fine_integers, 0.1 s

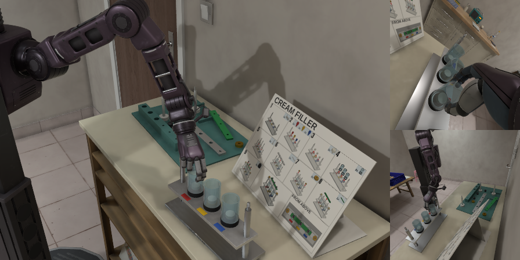R 89 -622 156, 0 -1 -100, -70 -72 1, 40, tips 8 13 104, 21 65 105, 6 66 106, -8 35 48, -18 35 43. Base. Camera -751 -1028 862, 77 37 -52, 43 -90 -1
8943,-62189,15637,29028,-11822,11,3971,755,1340,10394,2081,6523,10531,555,6620,10567,-806,3511,4758,-1836,3510,4270,0,0,0

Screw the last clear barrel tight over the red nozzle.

8948,-62020,15770,26199,-17282,105,2389,1596,3233,10110,1890,5640,10364,509,5621,10273,-810,3539,4731,-1816,3533,4237,-3,-3,0
